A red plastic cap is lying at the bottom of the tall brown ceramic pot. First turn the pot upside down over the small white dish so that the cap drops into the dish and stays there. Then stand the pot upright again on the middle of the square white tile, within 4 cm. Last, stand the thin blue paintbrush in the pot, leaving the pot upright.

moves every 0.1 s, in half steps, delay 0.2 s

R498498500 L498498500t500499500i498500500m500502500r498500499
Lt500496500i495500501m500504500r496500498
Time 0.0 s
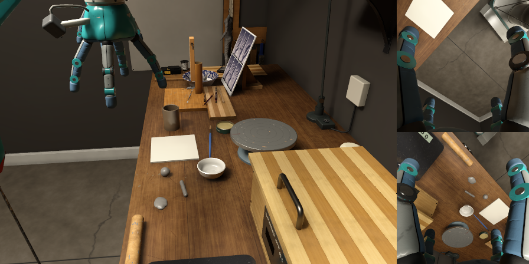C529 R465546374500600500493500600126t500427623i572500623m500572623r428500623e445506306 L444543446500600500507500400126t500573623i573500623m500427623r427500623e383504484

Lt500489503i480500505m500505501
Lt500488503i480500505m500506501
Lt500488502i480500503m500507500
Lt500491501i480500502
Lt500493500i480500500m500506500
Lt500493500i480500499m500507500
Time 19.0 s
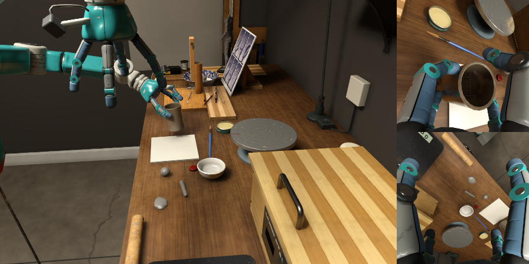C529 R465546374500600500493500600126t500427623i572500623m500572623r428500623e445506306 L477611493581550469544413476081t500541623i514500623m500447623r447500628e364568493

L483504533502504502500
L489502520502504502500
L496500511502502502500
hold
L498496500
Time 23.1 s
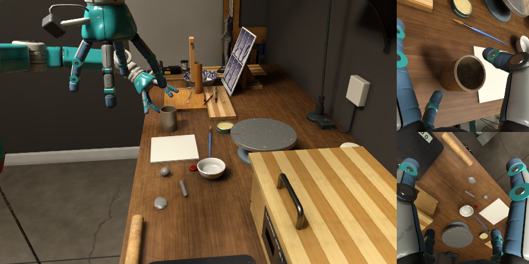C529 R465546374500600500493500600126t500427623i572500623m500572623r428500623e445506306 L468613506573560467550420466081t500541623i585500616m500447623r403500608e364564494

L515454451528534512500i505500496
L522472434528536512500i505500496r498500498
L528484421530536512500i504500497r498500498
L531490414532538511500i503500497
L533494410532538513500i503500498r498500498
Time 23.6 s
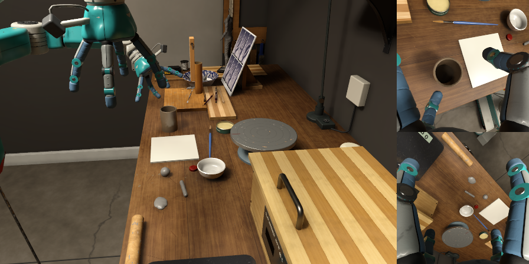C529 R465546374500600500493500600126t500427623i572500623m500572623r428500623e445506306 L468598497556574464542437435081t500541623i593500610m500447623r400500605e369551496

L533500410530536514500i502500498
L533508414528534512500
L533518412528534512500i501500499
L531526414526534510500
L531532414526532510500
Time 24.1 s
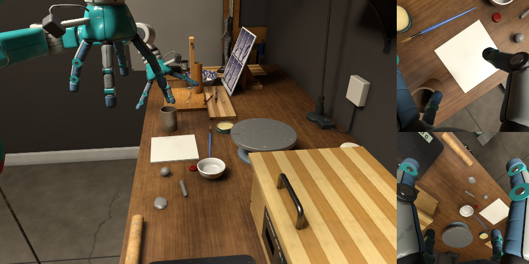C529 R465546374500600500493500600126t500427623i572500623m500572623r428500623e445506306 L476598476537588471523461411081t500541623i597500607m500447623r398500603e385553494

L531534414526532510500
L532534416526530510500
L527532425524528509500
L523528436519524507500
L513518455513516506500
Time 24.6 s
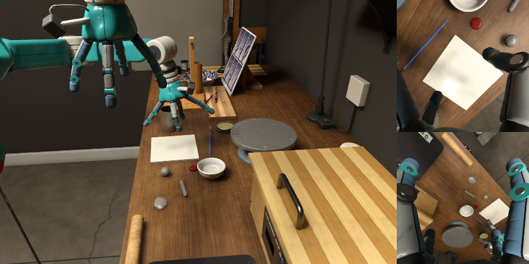C529 R465546374500600500493500600126t500427623i572500623m500572623r428500623e445506306 L484607453521597486496487401081t500541623i598500606m500447623r398500603e407561484

L508510471509510503500
hold
L499498496500502500500
hold
L498498500500500500500
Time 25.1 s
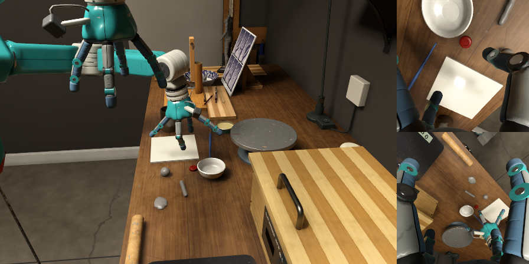C529 R465546374500600500493500600126t500427623i572500623m500572623r428500623e445506306 L489613440514599497480500402081t500541623i598500606m500447623r398500603e417564477

Lt500493500m500506500
hold
L498496500t500493500m500506500
Lt500493500m500505500
Lt500494500m500505501
hold
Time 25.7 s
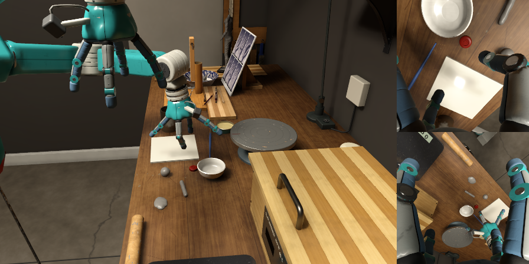C529 R465546374500600500493500600126t500427623i572500623m500572623r428500623e445506306 L489613440514599497480500402071t500535624i598500606m500451623r398500603e417564476

Lm500504501
Lm500505500
Lm500505500
Lm500505500
Lm500505500
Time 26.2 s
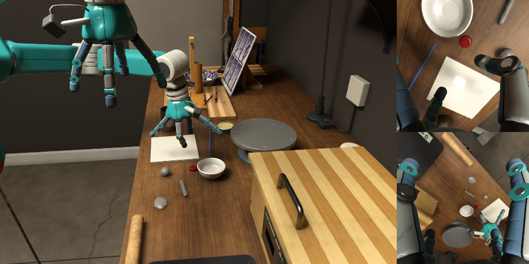C529 R465546374500600500493500600126t500427623i572500623m500572623r428500623e445506306 L489613440514599497480500402058t500529623i598500606m500457624r398500603e417564477

Lm500505500
Lm500505500
Lm500505500
L500504498m500505500
L503512493500498500500m500505500
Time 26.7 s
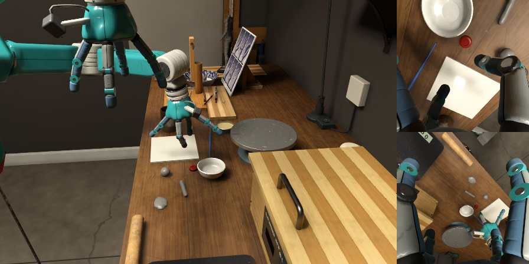C529 R465546374500600500493500600126t500427623i572500623m500572623r428500623e445506306 L489613440514599497480500402050t500529623i598500606m500465624r398500603e417564477

L506522489500494498500
L510530486499492496500e508512489
L510538486500492498500
L510540488500494498500
L507542491500496498500
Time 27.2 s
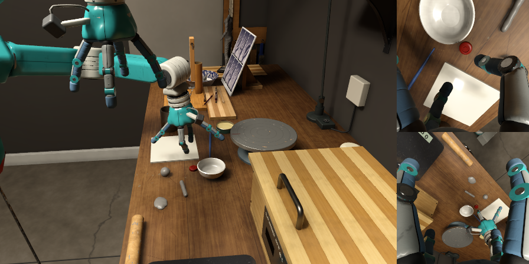C529 R465546374500600500493500600126t500427623i572500623m500572623r428500623e445506306 L491618438515599497483500401045t500529623i598500606m500471624r398500603e418566475

L505538495
L502534498
L500530500
L500522500
L500516500
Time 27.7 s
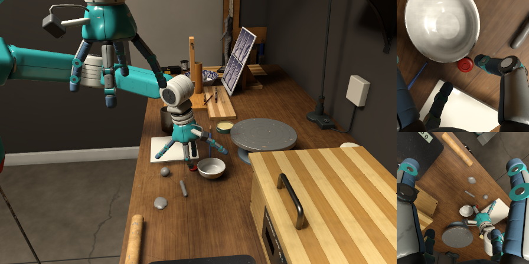C529 R465546374500600500493500600126t500427623i572500623m500572623r428500623e445506306 L493629436516599498487500401044t500529623i598500606m500471624r398500603e419572471

L498510500
L498504498
L498500500
Lt500499500m500501499
Lt500499499
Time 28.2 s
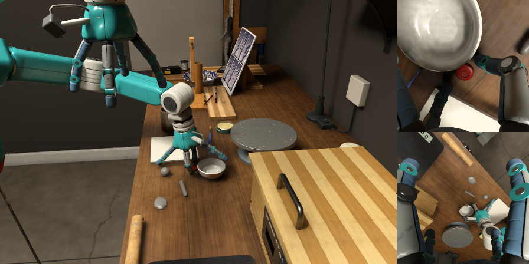C529 R465546374500600500493500600126t500427623i572500623m500572623r428500623e445506306 L493633436516599498486500401044t500529623i598500606m500471624r398500603e419574470

hold
Lt500501500m500502501
Lt500497502m500502501
Lt500497501
Lm500502501
Lm500502501
Lm500502501
Lm500502501
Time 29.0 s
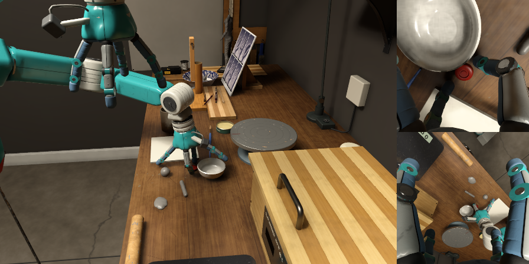C529 R465546374500600500493500600126t500427623i572500623m500572623r428500623e445506306 L493633436516599497486500401039t500526624i598500606m500474624r398500603e419574470

L498500498t500499501m500502501
Lt500499500m500501500
Lt500499500
Lt500499500
hold
Lt500499501
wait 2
Lm500501500r501500501
L498500500
hold
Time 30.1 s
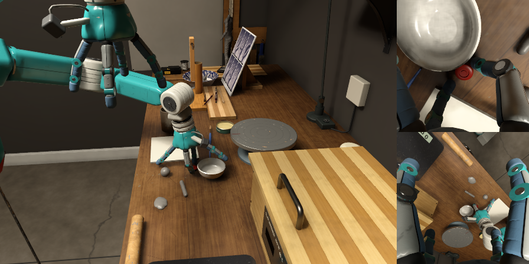C529 R465546374500600500493500600126t500427623i572500623m500572623r428500623e445506306 L493633436516599498486500401033t500523625i598500606m500476624r398500603e419574470

Lr501500501
Lr502500502
hold
hold
L498498500r501500501
hold
L500496500
hold
L498496500t500499500
L498496500
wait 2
Lt500494501m500504501
hold
Lt500492500
Lt500491498m500504500
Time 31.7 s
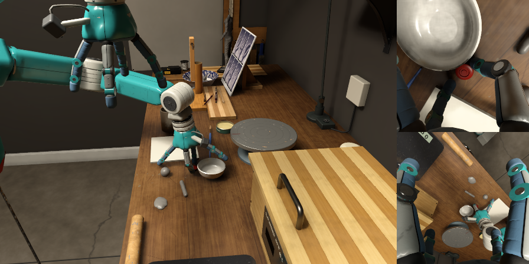C529 R465546374500600500493500600126t500427623i572500623m500572623r428500623e445506306 L493633436516599498486500401030t500521625i598500606m500477625r401500606e419574470

Lt500489497m500505500
Lt500488495m500504500
Lt500486494m500504500
Lt500485492m500506499
Lt500485491
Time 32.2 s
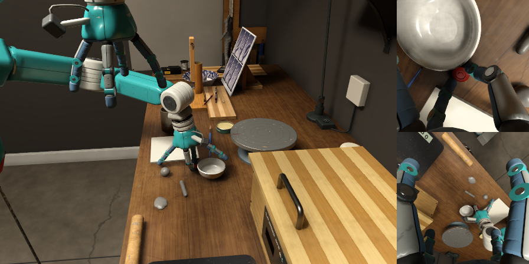C529 R465546374500600500493500600126t500427623i572500623m500572623r428500623e445506306 L493633436516599498486500401020t500512625i598500606m500479627r401500606e419574470

hold
Lt500492494
hold
hold
L498498502
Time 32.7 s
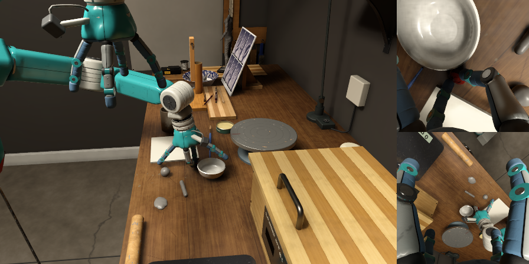C529 R465546374500600500493500600126t500427623i572500623m500572623r428500623e445506306 L493632435517599498486500401017t500502620i598500606m500472629r401500606e419574470

L498492502
L498488502t500509506
L498482500t500514507m500507498
L498476500t500515507m500504499
L498470500t500506503
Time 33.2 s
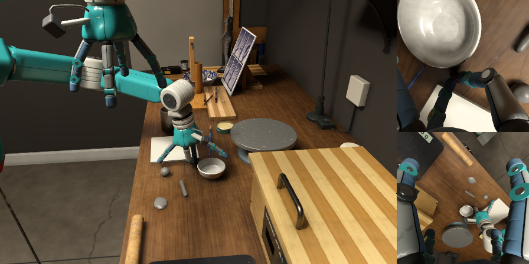C529 R465546374500600500493500600126t500427623i572500623m500572623r428500623e445506306 L493631436516599498486500401009t500500618i598500606m500477628r401500606e419573471

L498466500t500498500
L500464498t500495498
L500468500t500495498
L498474500
L498484500
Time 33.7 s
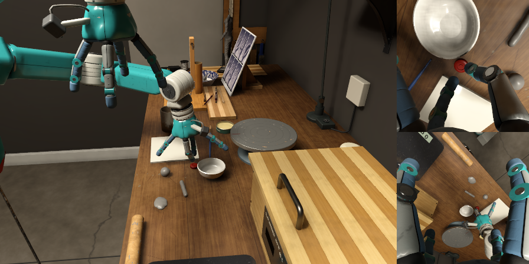C529 R465546374500600500493500600126t500427623i572500623m500572623r428500623e445506306 L493624436516599498486500401015t500511625i598500606m500483626r401500606e420570472

hold
hold
hold
Lt500503501m500498501
Lt500519505m500484503r501500501
Lt500537506i499500501m500464502r502500502
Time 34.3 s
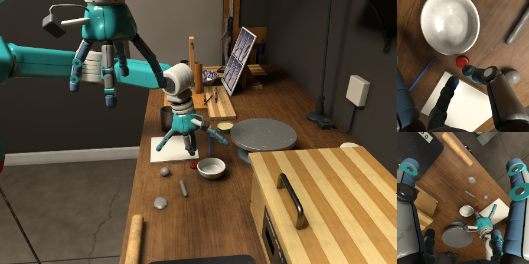C529 R465546374500600500493500600126t500427623i572500623m500572623r428500623e445506306 L493620436516599498486500401012t500508623i598500606m500483626r401500606e420568472

Lt500550501i498500502m500452497
Lt500545496m500458494r502500502
Lt500531494
hold
hold
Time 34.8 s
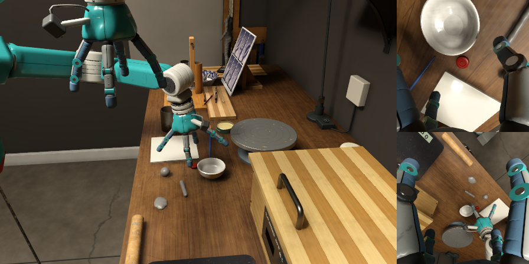C529 R465546374500600500493500600126t500427623i572500623m500572623r428500623e445506306 L493620436516599498486500401114t500563627i596500608m500435626r403500608e420569472

Lt500502499
Lt500492499m500507499
L498498500500504500500t500488500m500511500
L498498500500510500500t500489499m500511499
L498498502502516502500t500491499m500510499
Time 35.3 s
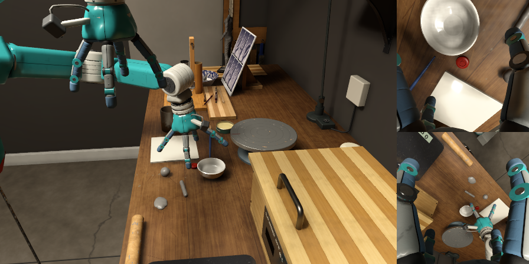C529 R465546374500600500493500600126t500427623i572500623m500572623r428500623e445506306 L493620436516599498486500401123t500568624i596500608m500432624r404500608e420569472

L500498502502520502500t500493500m500511500
L500496502502522502500t500494500m500512500
L498498502503524504500t500495500m500512500
L498498502503526504500t500494500m500512498e506488499
L500498502503526504500t500493500m500512494
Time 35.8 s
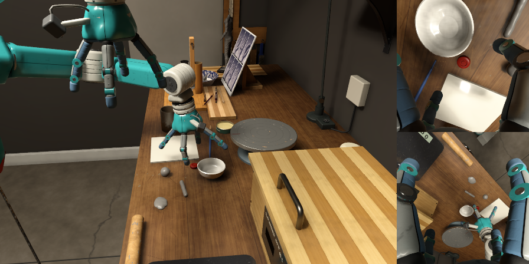C529 R465546374500600500493500600126t500427623i572500623m500572623r428500623e445506306 L493620436514599497470501405092t500555623i596500608m500449623r404500608e420568472

L501496504502524502500t500492500m500512491
L498498502502524502500t500492499m500513490
L498498502503526504500t500492497m500512493
L500498502503526504500t500491494m500510496
L500498502502524502500t500489491m500503498
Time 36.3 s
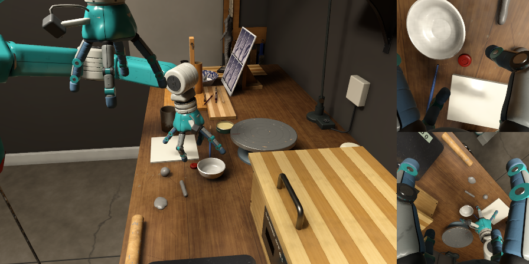C529 R465546374500600500493500600126t500427623i572500623m500572623r428500623e445506306 L494621437511599496450502413065t500545623i596500608m500466615r404500608e422566472

L498498502502524502500t500488491m500503500
L498498502503526504500t500490494m500502500
L500498502503526504500t500493497
L500496502502524502500t500500501m500502499
L498498502502524502500i498500502m500507497r502500502
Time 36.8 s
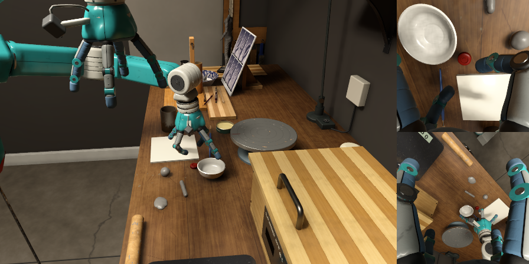C529 R465546374500600500493500600126t500427623i572500623m500572623r428500623e445506306 L494621438507600496429502430039t500527612i596500608m500475611r404500608e423565471

L498498502503526504500t500501499i501500500m500501500r500500499
L500498502503526504500t500495498
L500498502502524502500t500496498m500497501
L500498502502524502500m500498501
L498498500502522502500t500499500r498500498
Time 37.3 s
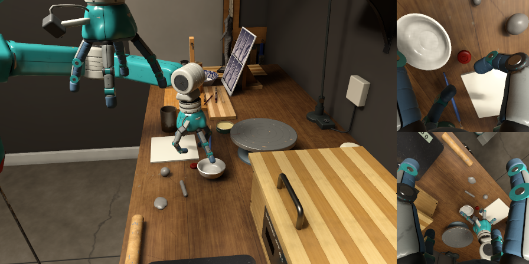C529 R465546374500600500493500600126t500427623i572500623m500572623r428500623e445506306 L494621438504600497416502446035t500527612i597500608m500478610r405500610e425565469

L498500500502520502500r498500498
L498504500502518502500r498500498
L500504500502518502500r498500498
L500506500502516502500r498500498
L498506500500514502500r498500498
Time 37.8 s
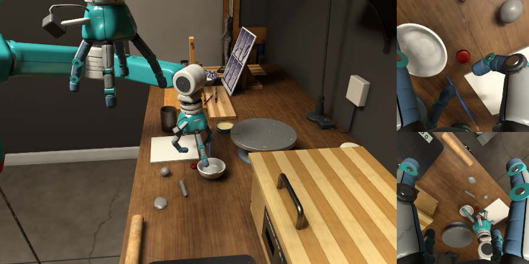C529 R465546374500600500493500600126t500427623i572500623m500572623r428500623e445506306 L494622439502600499406501466034t500524611i595500609m500477611r408500612e425564468

L498504500500512502500r498500498
L498502500500510502500r498500498
L498500498502508500500
L498500498
Lr496500497
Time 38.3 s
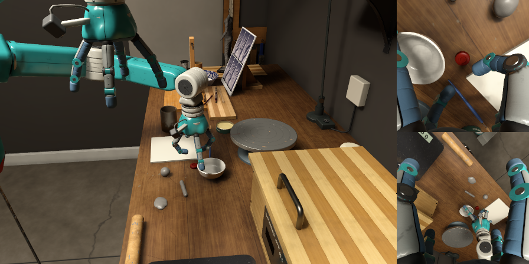C529 R465546374500600500493500600126t500427623i572500623m500572623r428500623e445506306 L494624439500600500403500477034t500524611i595500609m500477611r410500613e426565467

hold
hold
L498500500500502500500r497500497
L498504498r497500497
L498510498502504502500r497500497
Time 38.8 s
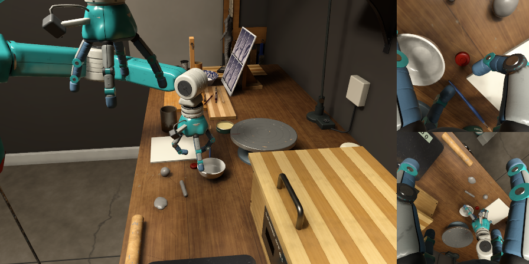C529 R465546374500600500493500600126t500427623i572500623m500572623r428500623e445506306 L494625439501600500402501478034t500524611i595500609m500477611r407500611e426565467

L498514498504506501500
L497518496504506501500r497500497
L495524497504506501500r497500497
L496524499504506501500
L498522498504504501500
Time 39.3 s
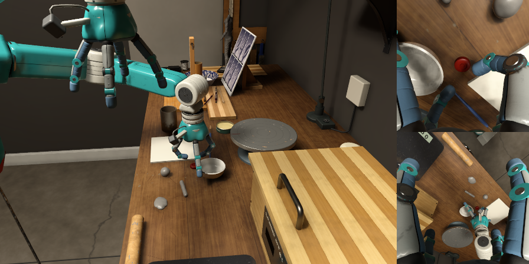C529 R465546374500600500493500600126t500427623i572500623m500572623r428500623e445506306 L494629438499600503401500483034t500524611i595500609m500477611r407500612e427567466

L498518498502502500500r495500495
L498516500
L498512500
L498508500r497500497
L498504500r497500497
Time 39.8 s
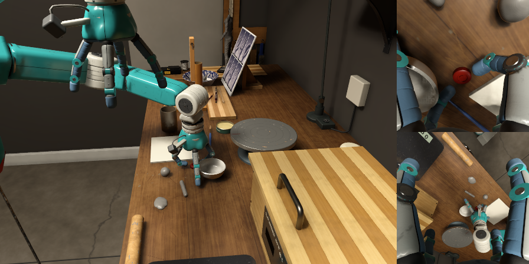C529 R465546374500600500493500600126t500427623i572500623m500572623r428500623e445506306 L494635438499600505401500485034t500524611i595500609m500477611r407500611e427569464

L498502500
hold
Li499500500
hold
Li501500499
Lt500496500m500504500
Lt500495500m500505500
Li501500499m500505500
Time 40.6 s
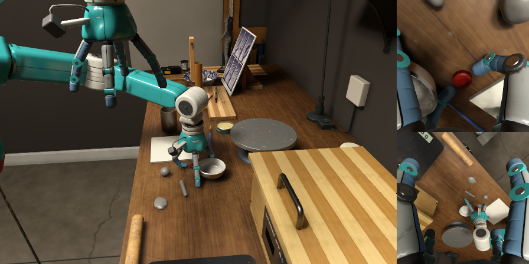C529 R465546374500600500493500600126t500427623i572500623m500572623r428500623e445506306 L494636438499600504401500486034t500524611i595500610m500477611r407500612e427570464

Lt500496500m500505500
Lt500497500m500505500
Lt500497500m500505500
Lt500500499m500503498r497500497
Lt500498498i498500502m500505496r499500499
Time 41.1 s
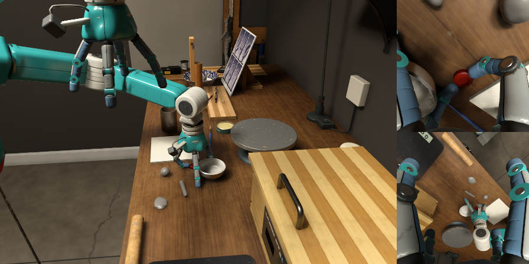C529 R465546374500600500493500600126t500427623i572500623m500572623r428500623e445506306 L494636438499600505401500485022t500518611i596500609m500483612r407500612e427570464

L498498498i495500504m500505496r502500501
L498490498t500496498i494500505m500506497r503500502
L498484500i493500505m500505498r503500503
L500480500i495500504r502500501
L500476500i495500504
